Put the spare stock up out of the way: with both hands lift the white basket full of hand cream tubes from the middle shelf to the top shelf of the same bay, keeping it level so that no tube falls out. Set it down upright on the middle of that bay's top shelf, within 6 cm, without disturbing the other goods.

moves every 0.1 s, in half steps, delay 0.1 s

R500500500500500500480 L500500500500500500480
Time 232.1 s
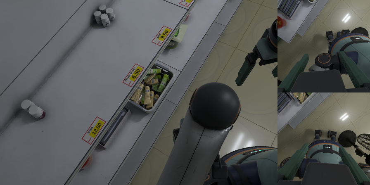C565 R557633316500600500598500521080e616607296 L518638280501600501598499521080e489614224

R498510508500502504500 L497506505503498499500
R491524520501504512500 L491518513506494497500e469516506
R484542539503506520500 L484532521510490494500e445530514
R478556554506510528500 L477542531512484490500e439538513
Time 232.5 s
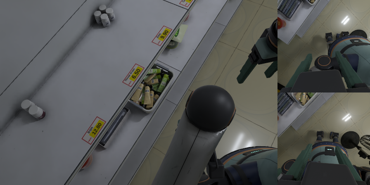C565 R554639321490599502598510517060e622607299 L516643283504600506596495526060e483617225

R476566562505512534500e572508547 L474548536515482490500e445542500
R477568565504512536500 L474550536517482489500
R474568566505510537500 L476550537517480489500e464542483
R474568566505512537500 L473550538517480489500e468542483
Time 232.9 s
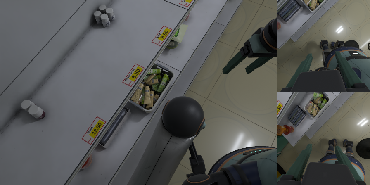C565 R549654335464593507593535510060e636609308 L510654291511598519590483539060e473626224

R475564564504512536500 L472548535516482491500e466546487
R476566567505512534500 L474550536516482491500
R476566567506512535500 L474550536517482489500
R476566567505512537500 L471548537517482489500
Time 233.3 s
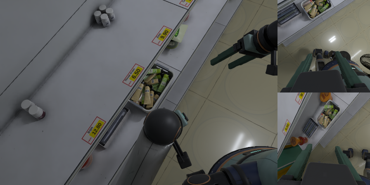C565 R544667348445582513583555504060e645615316 L504663298515594531583471547060e465638222

R476564567505512537500 L471548537516480491500
R478566567506512535500 L471548537516480491500
R477562565505510534500 L474546536516482491500e463584514
R479558561505510532500 L476544533516484491500e480568499
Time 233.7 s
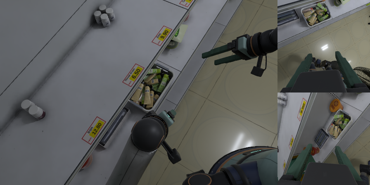C565 R538683363425563521564577500060e648623325 L497675307517587546572457555060e456655225

R482556560505512532500 L476544533515484490500e503536470
R482558560505512534500 L474544532515482490500
R480560564505512534500 L473548533516480491500
R481564569506512535500e488590557 L471550537517480489500
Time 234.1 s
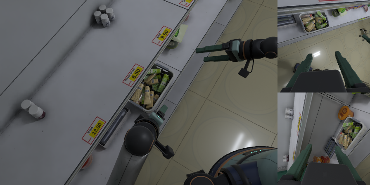C565 R534696377414542530543590498060e644634334 L491685315515580558560446558060e459659216

R481562569505512537500e496614559 L470548536515480488500
R483562570505512537500e498628551 L471546534515480488500
R482560568506512535500e493638539 L472546535517480489500
R485560567505512534500e487640525 L471546534517480489500
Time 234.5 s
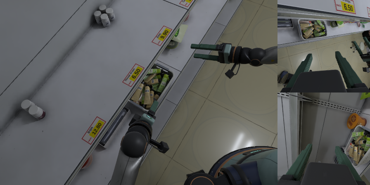C565 R530710391409516539517599498060e643661345 L484696322512570570546434559060e462657211

R487560563503512533500e474624511 L471544532515482490500e502494496
R490546549504510527500 L478532525511486492500e497498505
R492530532504506518500 L485522515508490493500
R497510514 L494510506
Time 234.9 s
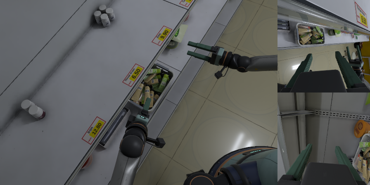C565 R528718400410501543501600500060e637681347 L480702327510564576537427557060e462657211

R500502504499502502500
hold
R500500500
hold
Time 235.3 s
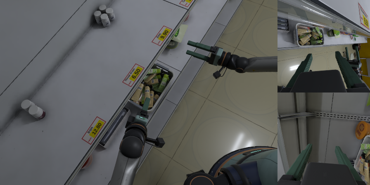C565 R528718401410500544500600500060e637682346 L480703327509564576537427557060e462657211

hold
R500506500e503510499 L500506500e500506500
R500516500e503520499 L500516500e500516500
R500526500e500526500 L500526500e500526500
R500534500e500532500 L500532500e500532500
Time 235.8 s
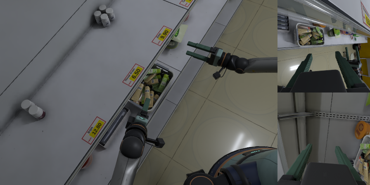C565 R528722401410500544500600500060e637685346 L480706327509564576537427557060e462660211

R500542500e498540499 L500540500e500536500
R500546500e498544499 L500546500e499536502
R500542500e498540499 L500542500e499534502
R500534500e498534499 L500536500e500532500
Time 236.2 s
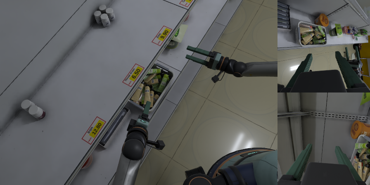C565 R528731401410500544500600500060e637694346 L480715327509564576537427557060e462667211

R500532500e500532500 L500532500e500534500
R500532500e500532500 L500532500e500534500
R500532500e500532500 L500532500e500532500
R500534500e500534500 L500534500e500532500
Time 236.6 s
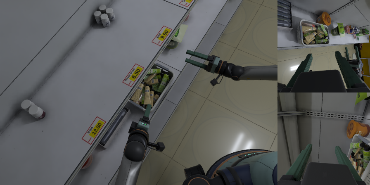C565 R528738400410500544500600500060e637701346 L480722327509564576537427557060e462675212

R500536500e500536500 L500536500e500534500
R499532502e500534500 L500534500e500536500
R499532502e500534500 L500534500e500534500
R500532500e500532500 L500532500e500534500
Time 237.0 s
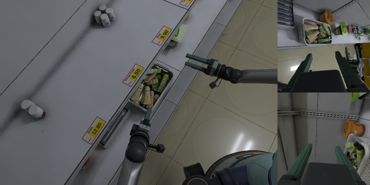C565 R528746401410500544500600500060e637709346 L480730327509564576537427557060e462682212

R501536498e500532500 L500532500e500534500
R500534500e500532500 L500532500e500534500
R500534500e500536500 L500536500e500536500
R500534500e500536500 L500536500e500534500
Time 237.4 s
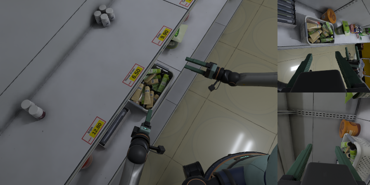C565 R528753401410500544500600500060e637716346 L480737327509564576537427557060e462690212

R500534500e500534500 L500534500e500534500
R500534500e500534500 L500534500e500534500
R500534500e500534500 L500534500e500534500
R500534500e500534500 L500534500e500534500
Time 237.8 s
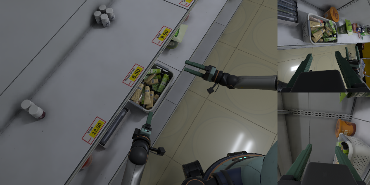C565 R528761400410500544500600500060e637724346 L480745327509564576537427557060e462697212

R502532501e500534500 L500532500e500534500
R500532500e500532500 L500532500e500532500
R500534500e500532500 L500534500e500532500
R500536500e500534500 L500534500e500534500
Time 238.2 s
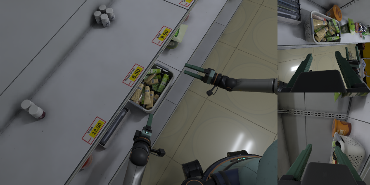C565 R528768401410500544500600500060e637731346 L480752327509564576537427557060e462704212

R500532500e500534500 L500532500e500534500
R500532500e500532500 L500532500e500534500
R500532500e500532500 L500534500e500534500
R500534500e500534500 L500534500e500534500
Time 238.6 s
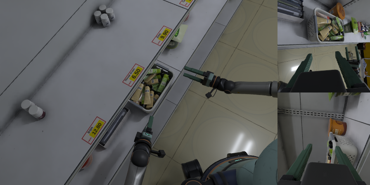C565 R528775401410500544500600500060e637739346 L480759327509564576537427557060e462712212

R500532500e500534500 L500532500e500532500
R500532500e500532500 L500532500e500532500
R500526500e502528501 L500526500e501532498
R500520500e504524502 L500520500e501534498
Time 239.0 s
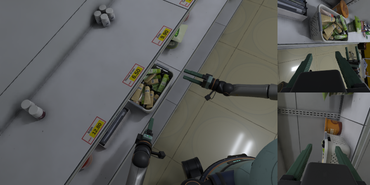C565 R528782400410500544500600500060e637745346 L480766327509564576537427557060e462719211

L500510500e501520498
R500502500
hold
hold
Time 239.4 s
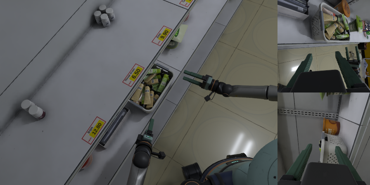C565 R528783401410500544500600500060e637747346 L480767327509564576537427557060e462722211

hold
R500502500500500500467 L499502502500500500474
R494502503 L488506514
R486500509 L476510528
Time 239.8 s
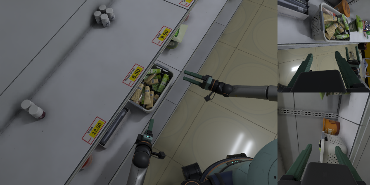C565 R528783401410500544500600500051e637747346 L479768328509564576537427557049e461722213

R481500515 L461514543
R475500516 L453516554
R473500517 L448520560
R473500517 L445520561
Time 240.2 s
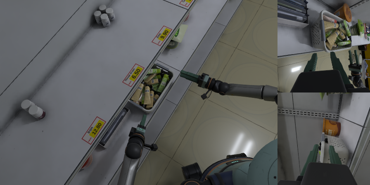C565 R523783404410500544500600500027e630748346 L469771339510564576537427557034e455728223

R473500517 L444518563501500503500
R473500517 L446518564
R471498516 L451520562
R473500513 L460522558
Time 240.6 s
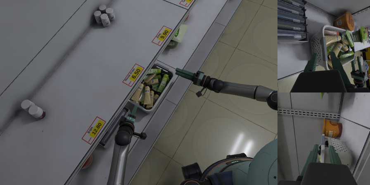C565 R516783408410500544500600500027e622750345 L457776354510564576538427557034e450736236

R475500509 L471526555
R478500507 L486528547
R482500504 L496526537
R486500501 L500522530
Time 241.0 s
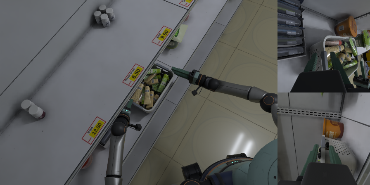C565 R511783409410500544500600500027e616751343 L454782363510564576537427557034e449744246

R491500500 L501516519
R494500499 L501510512
R497500501 L502504505
hold
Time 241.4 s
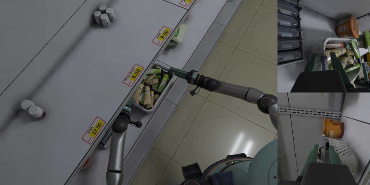C565 R510783409410500544500600500027e614751342 L454784366509564576537427557034e449746249

hold
hold
R499498497500500500497 L501502503500500500497
L503502504500500500496
R500498500
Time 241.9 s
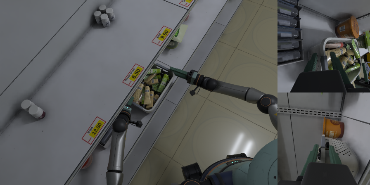C565 R510782409410500544500600500024e614751342 L454784366509564576537427557030e449746250

R500498500500500500497 L500500500500500500497
hold
R500500500500500500497 L500500500500500500497
hold
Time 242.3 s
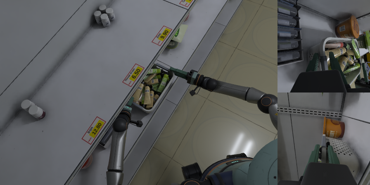C565 R510782409410500544500600500018e614751342 L454784366509564576537427557024e449746250

R500500500500500500497 L500500500500500500497
hold
R500500500500500500497 L500500500500500500497
hold
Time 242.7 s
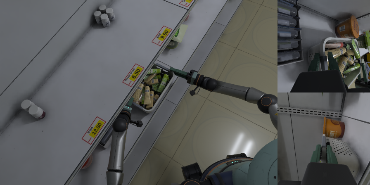C565 R510782409410500544500600500012e614751342 L454785366509565576537427557019e449746250

R500500500500500500497 L499500502502500501497
hold
hold
L500500500500500500500
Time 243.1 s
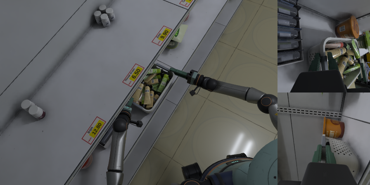C565 R510782409410500544500600500010e614751342 L454785366509564576537427557019e449746249

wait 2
R499492497500500500495 L501494503500500500491
R497484496500500500495 L503488504500500500491
R500470496500500500495 L504474502502500501491
R503456495 L507460499
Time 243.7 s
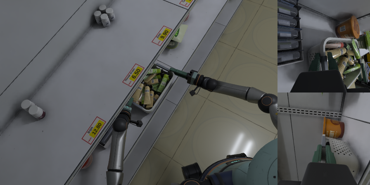C565 R510782409411501545501600499010e616749343 L454784367509565575537427558019e449746250

R513446489 L518448491
R524444481 L529446484
R537444470e565462514 L543446475
R546444461e573456512 L553446465
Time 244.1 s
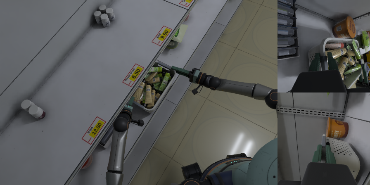C565 R514773406411502545502600499010e627742346 L458776364509565575536427558018e449743247

R549442454 L555444457
R545438449 L550440452
R540432446 L545434449
R534430444 L541428445
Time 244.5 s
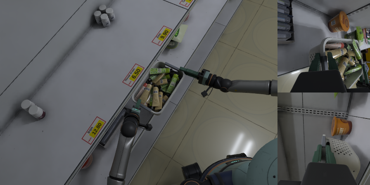C565 R524762397411502545502600499010e641730346 L469766355508565576536427558018e450738239

R528430443 L533428445
R525430443 L529430445
R524428442 L529430445
R523430444 L526430446502502501500
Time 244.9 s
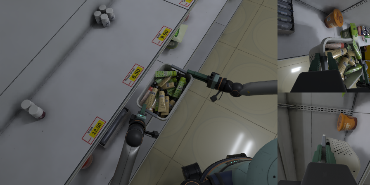C565 R532748384411502546502600499010e648715342 L476750341509565576537427558018e452733231

R523430444502496505500 L526432446e507496474
R524428442 L527430444e507498479
R524428442 L527430444e504502484
R523430444 L524432447
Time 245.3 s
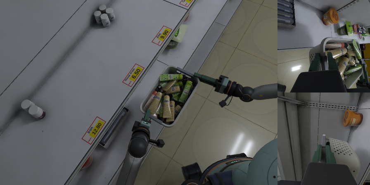C565 R537734372411502545502600499010e655703335 L482737330510565575537427558018e453733226

R520436449 L523438453504500502500
R518446457 L519448460
R513456466 L514458469
R509464475 L512466477
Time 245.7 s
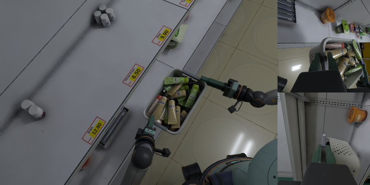C565 R541724363411502545502600499010e659694326 L486727321510565576537427558018e453733227

R505476487 L507480488
hold
hold
hold
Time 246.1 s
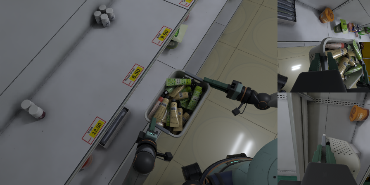C565 R542722361411502545502600499010e660692325 L487725319510564576537427557018e453733228

R501492498 L503492499
R501488498 L503490499e499496502
R501482498e500490500 L503484499e498490504
R499474497e499480502 L501476498e498480504
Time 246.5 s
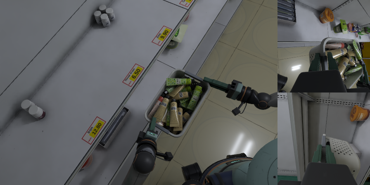C565 R542721361411502545501600499010e661691324 L487724319510564576537427557018e452732228

R499468497e500478504 L501468498e499472502
R499460497e502472505 L501462498e499464502
R501454498e503466504 L503456499e499460506
R501446498e504460502 L503446499e497458514
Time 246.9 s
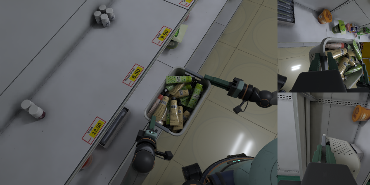C565 R542713361411501545501600500010e660683324 L487716319510564576537427557018e452725229

R501442498e503458499 L503442499e494460524
R499444497e503460499 L501444498e495460518
R499454497e502466505 L500456500e500460500
R499456497e502464505 L501456498e501456498
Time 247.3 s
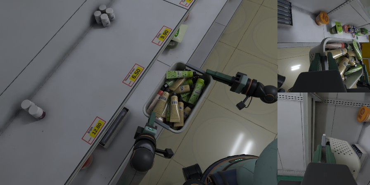C565 R542703361411501545501600500010e661673323 L487705319510564576537427557018e451716232

R499454497e503464504 L501454498e498458504
R501454498e503464504 L503456499e499458502
R501456498e503466504 L503456499e500458500
R500456496e503466504 L501456498e499460502
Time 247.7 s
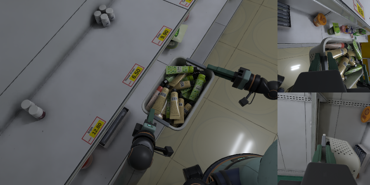C565 R542694361411501545501600500010e661664324 L487696319510564576537427557018e452707232

R500456496e502466505 L501456498e500460500
R499454497e502464505 L501454498e499458502
R501454498e502464505 L503456499e500456500
R501452498e503462504 L503452499e500456500
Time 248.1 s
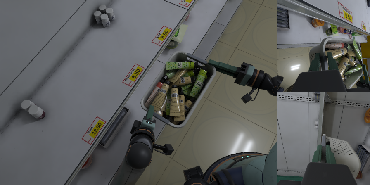C565 R542685361411501545501600500010e661655324 L487687319510564576537427557018e451698232

R500454496e502464505 L502454496e501456498
R500452496e503462504 L501452498e499456502
R499452497e503462504 L503452499e500456504
R501454498e503464504 L503454499e499458502
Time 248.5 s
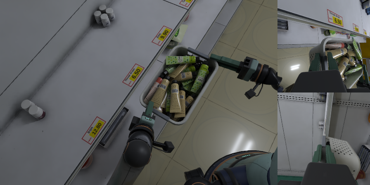C565 R542676361411501545501600499010e661646324 L487679319510564576537427557018e451689232

R501454498e503464504 L503454499e499458502
R499456497e502464505 L501456498e501458498
R499452497e503462504 L501452498e499458502
R500452496e503464504 L502452496e499458502
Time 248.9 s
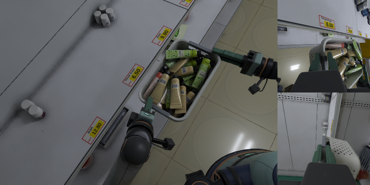C565 R542667361411501545501600499010e661637324 L487670319510564576537427557018e451680232

R502454496e503464504 L503456499e500458500
R501454498e503462504 L503456499e501456498
R499454497e502464505 L501454498e501456498
R499452497e503464504 L502452496e500456500
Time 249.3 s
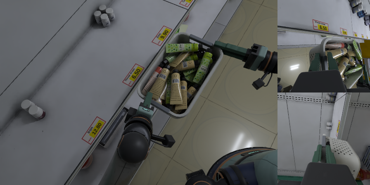C565 R542658361411501545501600499010e661628324 L487661319510564576537427557018e452671232

R500454496e503464504 L502456496e499460502
R501452498e501462503 L503454499e500458500
R501456498e502464505 L503456499e502456496
R501462498e500466509 L503462499e504454484
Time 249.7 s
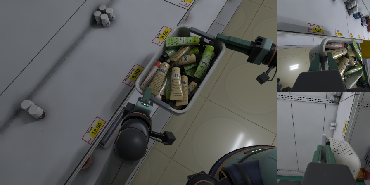C565 R542649361411501545501600499010e661619324 L487652319509564576537427557018e452661231

R500472496e499476511 L502472496e506460480
R500478496e501486507 L502480496e505474487
L501488498e501490498
hold
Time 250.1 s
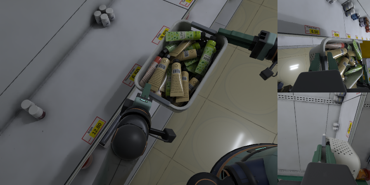C565 R542644361411501545501600499010e660614325 L487647319510564576537427557018e453655228

hold
hold
R499492497 L501494498
R490494502 L492494502
